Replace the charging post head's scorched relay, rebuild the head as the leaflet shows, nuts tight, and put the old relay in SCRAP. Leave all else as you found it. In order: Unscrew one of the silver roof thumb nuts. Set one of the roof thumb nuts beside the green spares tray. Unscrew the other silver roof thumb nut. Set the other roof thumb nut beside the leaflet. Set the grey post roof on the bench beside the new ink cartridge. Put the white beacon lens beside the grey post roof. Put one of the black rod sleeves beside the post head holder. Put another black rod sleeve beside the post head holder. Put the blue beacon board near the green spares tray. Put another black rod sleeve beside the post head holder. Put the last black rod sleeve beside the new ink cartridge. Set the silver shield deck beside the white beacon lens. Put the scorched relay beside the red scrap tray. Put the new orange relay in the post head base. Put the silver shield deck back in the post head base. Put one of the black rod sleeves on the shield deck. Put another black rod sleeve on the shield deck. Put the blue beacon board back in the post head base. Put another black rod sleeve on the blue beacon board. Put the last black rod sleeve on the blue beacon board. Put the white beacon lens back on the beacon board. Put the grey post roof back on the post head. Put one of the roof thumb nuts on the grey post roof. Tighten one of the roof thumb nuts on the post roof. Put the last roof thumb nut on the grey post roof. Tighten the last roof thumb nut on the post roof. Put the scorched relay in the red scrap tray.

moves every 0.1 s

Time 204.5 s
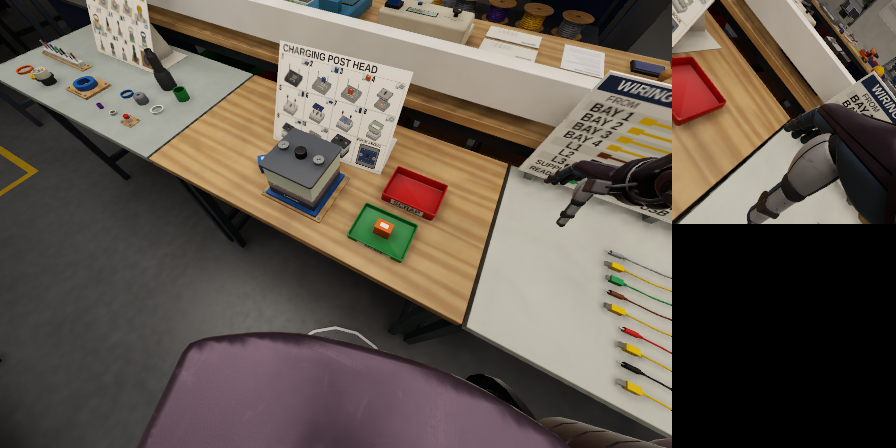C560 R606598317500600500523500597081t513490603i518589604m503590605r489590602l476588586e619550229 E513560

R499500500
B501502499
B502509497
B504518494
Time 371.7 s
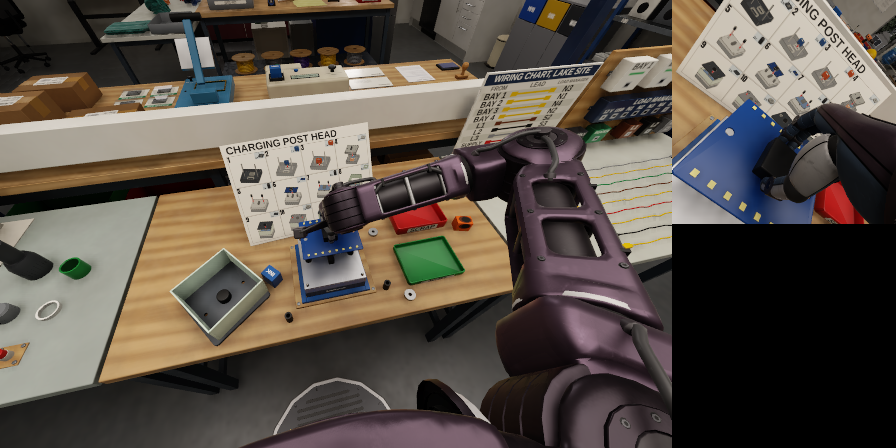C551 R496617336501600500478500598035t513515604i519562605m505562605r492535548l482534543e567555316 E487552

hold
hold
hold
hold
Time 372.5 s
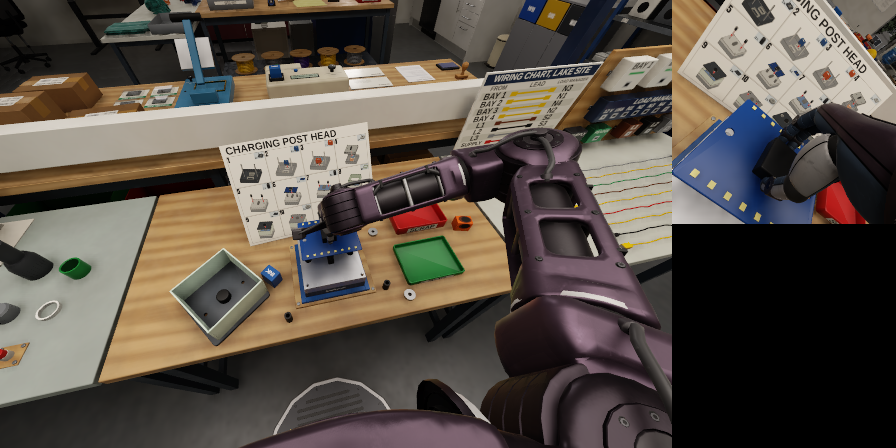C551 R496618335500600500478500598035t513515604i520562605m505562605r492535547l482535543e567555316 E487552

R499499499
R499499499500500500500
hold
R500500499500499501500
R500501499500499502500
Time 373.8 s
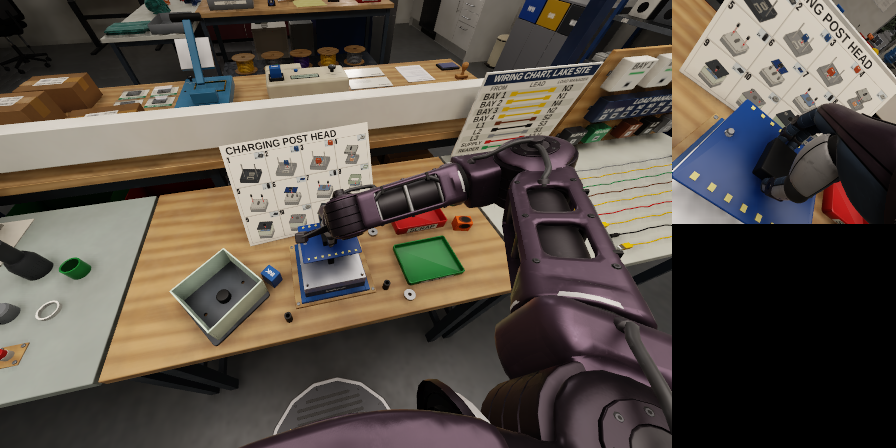C551 R496621335499600500478500598035t512514605i520562605m505562605r492536547l481535542e568558316 E487552

R499509499t502517496m500492498r500501500e498500501
R499519499e495502502
R499524499e495506502
R499523499
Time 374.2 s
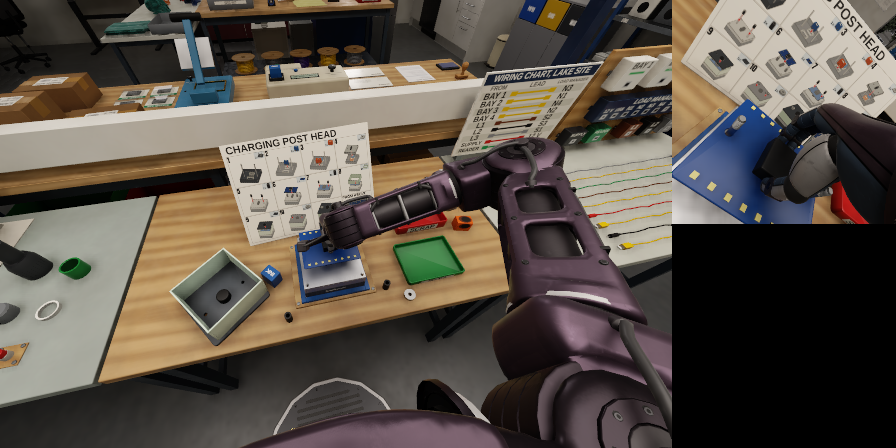C551 R496629335499600500478500597035t513514604i520562605m505562605r492536547l481535542e566559316 E487552

R499518499
R500512499
R500506499
hold
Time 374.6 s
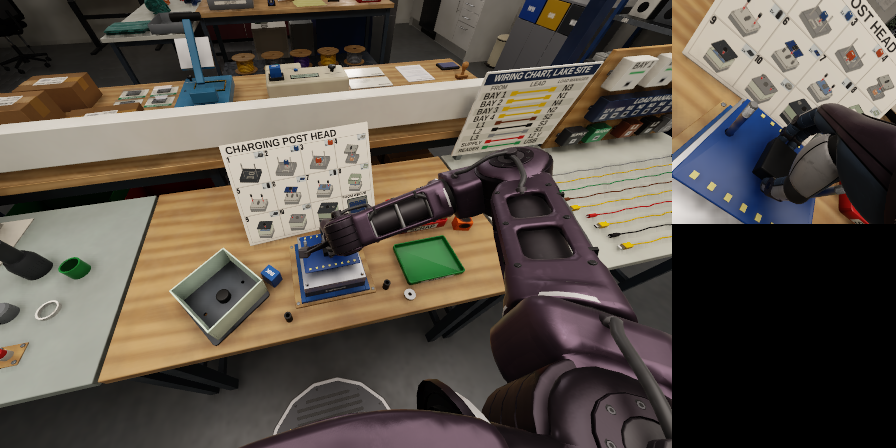C551 R496633336499600500478500597035t513514604i520562605m505562605r492536547l481535542e565563316 E487552

hold
R499501499t501509499i499496499m500496499
Rt500499500i500499500m500499500
Rt500498500i500502500m500502500
Rt500496500i500504500m500504500
R499500499t500495500i500507500m500507500r500500501l500500501
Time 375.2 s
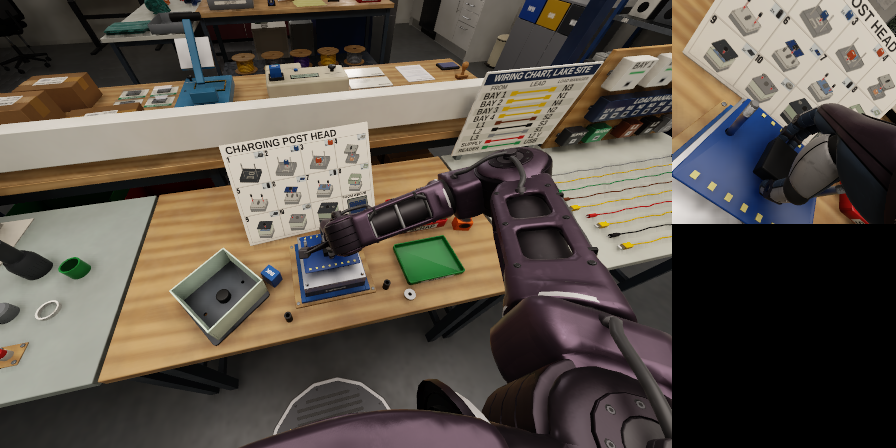C551 R496634336499600500478500597040t513512604i520564605m505564605r492536547l481535542e565563316 E487552

R499495499m500506500r500500503l501498503
R499481499t500498500r500499503l500499503
R498468498500499500500r500498506l501498505
R493461490500494500500t500501500r500499503l500500503e505475500
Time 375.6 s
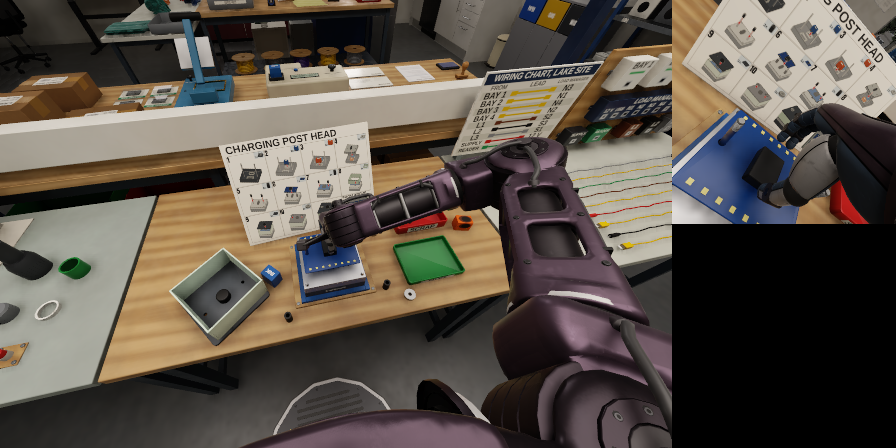C551 R496624335498600500476500597049t512508604i520570605m505570605r492535552l482533547e566559316 E487552

R486462480500488500500r500500503
R478479468500484499500r500500502l500500501
R472500458500482499500l500500501
R470513456500482500500l500500501e466497510
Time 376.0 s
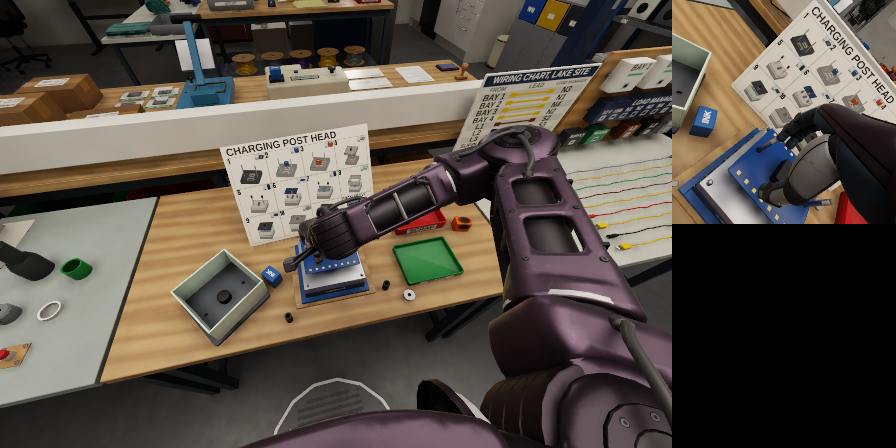C551 R486620321499600500454500589048t512509604i520570605m505570605r492535554l482533548e562556318 E487552

R471521457500482500500r500499501l500500501
R473528459500482499500
R474533462500482499500r500499501l501499501
R478539467500482500500
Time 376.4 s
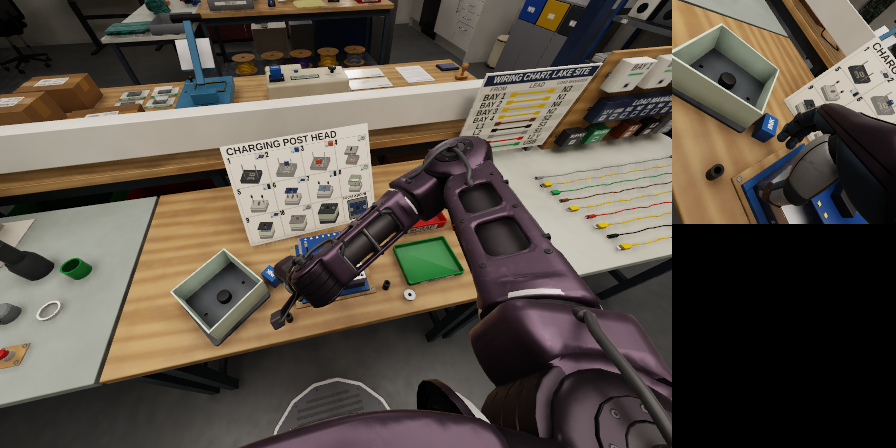C551 R475632304500600500432500573048t512509604i520570605m505570605r492534555l482533550e547562321 E487552

R482542473500482500500
R489542483500487500500
R495538493500492500500
R499523498
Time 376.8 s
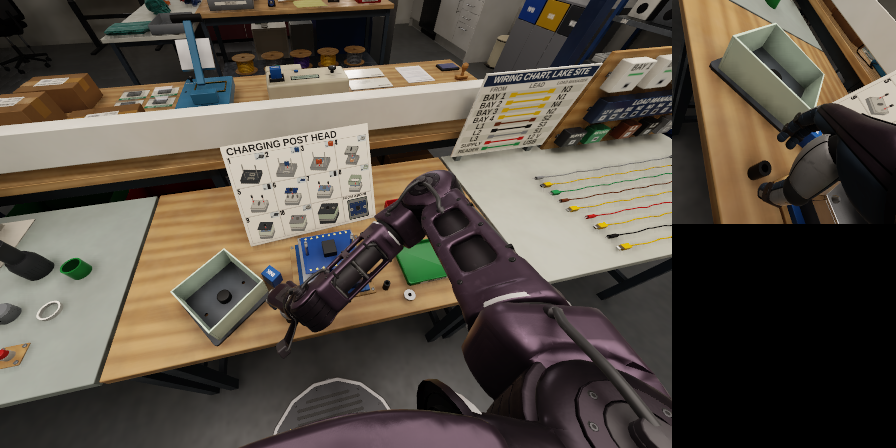C551 R471649298501600500420500561048t512509604i520570605m505570605r492533555l482533550e542575318 E487552

hold
hold
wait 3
R500500500
hold
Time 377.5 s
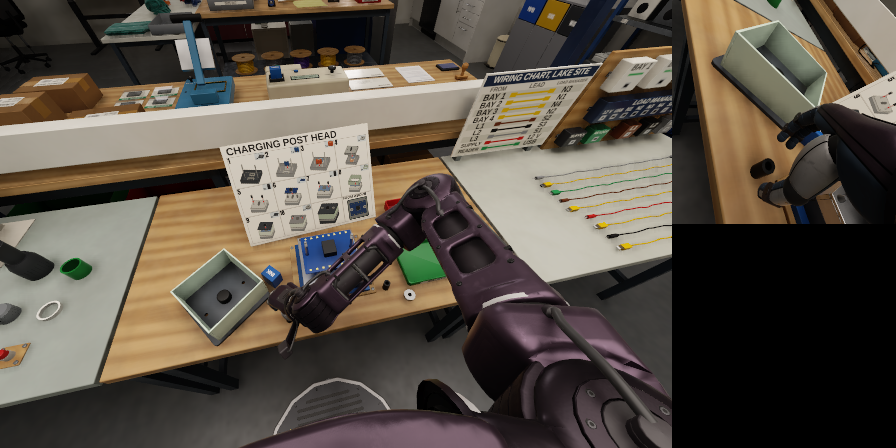C551 R471649298500600500421500561048t512509604i520570605m505570605r492533555l482533550e542577318 E487552

hold
R499499500
hold
R499501500t500505500i500495500m500495500
R499508500
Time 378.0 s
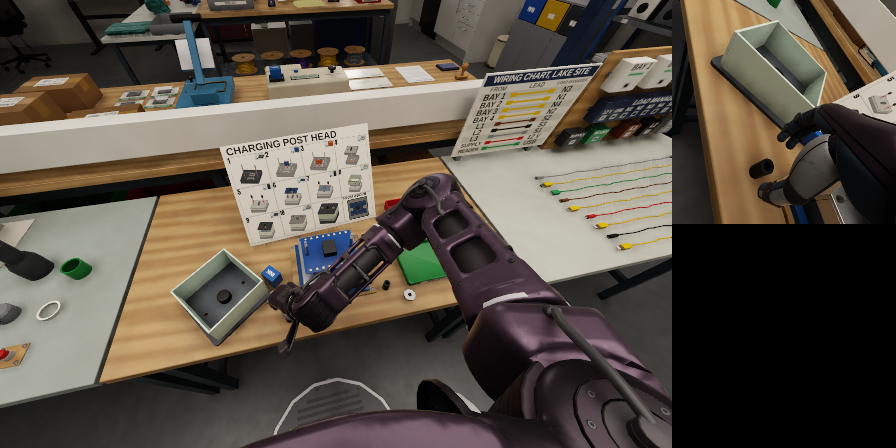C551 R471649298500600500421500561047t512510604i520569605m505569605r492533555l482533550e542577318 E487552

R499515500t500505500i500495500m500495500e498509498
R499516499t500504500i500495500m500495500e498510498
R499513499t500504500i500495500m500495500e499509497
R499508499t500504500i500495500m500495500e500505498
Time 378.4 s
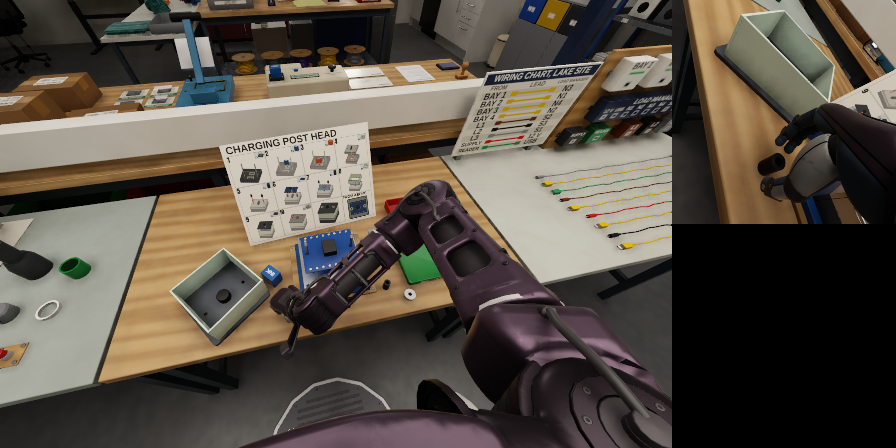C551 R471655299500600500421500561035t513515604i520562605m505562605r492533555l482533550e541580317 E487552

R499505499t500504500i500495500m500495500e500503499
Rt500504500i500495500m500495500e500501500
Rt500504500i500495500m500495500
Rt500504500i500495500m500495500
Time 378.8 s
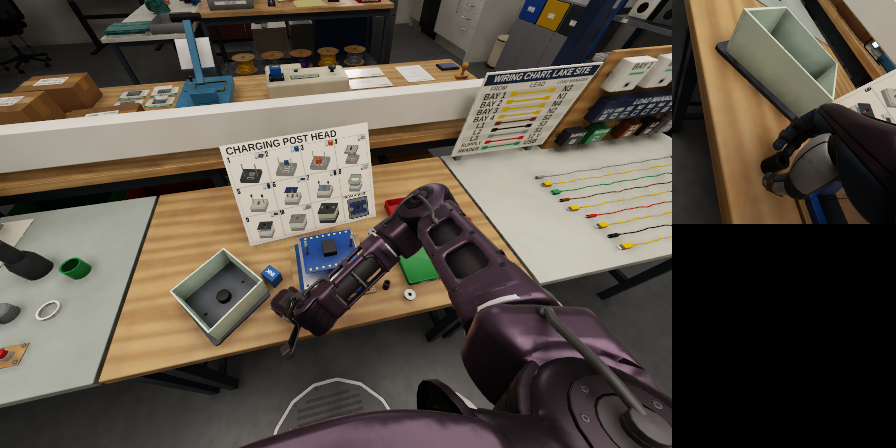C551 R471656299500600500421500561026t513519604i520557605m505557605r492533555l482533550e541581316 E487552

Rt500504500i500495500m500495500
Rt500504500i500495500m500495500
Rt500504500i500495500m500495500
Rt500504500i500495500m500495500
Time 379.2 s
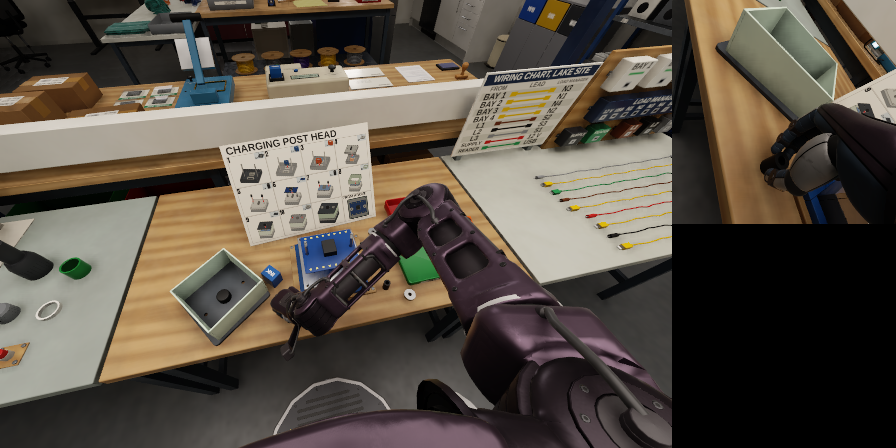C551 R471656299500600500421500561014t513524605i520550605m505551605r492533555l482533550e541581316 E487552

Rt500505500i500495500m500495500
Rt500502499i500499499m500499499
R500498499t500508498i499497499m500497498r500500499
R500490499t501513496i499495498m500495497r500500498l500500498
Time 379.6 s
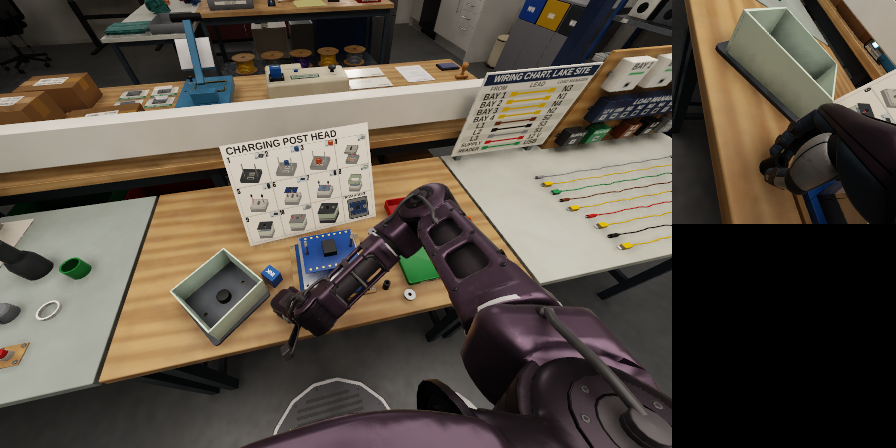C551 R471656299500600500421500561012t513525605i520549605m505549605r492533555l482533550e541580317 E487552

R500480500500501500500t501516495i498493498m500493497r500500497
R501466506500504500500e504477507
R503456513500508500500i498492497m499491496r500500498l501500498e506467509
R506453521500510500500r500500498e511462508
